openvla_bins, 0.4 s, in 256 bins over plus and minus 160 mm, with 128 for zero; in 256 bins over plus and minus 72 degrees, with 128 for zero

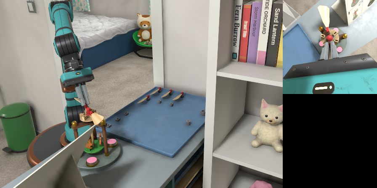R -209 30 1137, 31 95 -4, -85 26 -46, 7. Camera 1494, -6 -91 -42

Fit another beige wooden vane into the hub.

128 129 128 128 128 128 0
